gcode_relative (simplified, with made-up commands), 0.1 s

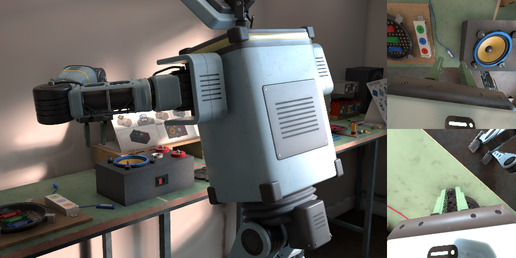R 336 -221 16, 0 0 -100, -77 63 0, 20. L 420 306 212, 1 0 -100, -21 -98 0, 40. Base. Camera -871 1043 576, 72 -66 -22, -67 -74 0

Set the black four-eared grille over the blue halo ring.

T1 G91 G1 X0.1 Y0.2 Z17.4 A-0.1 B-0.1 C-0.2 S0.0
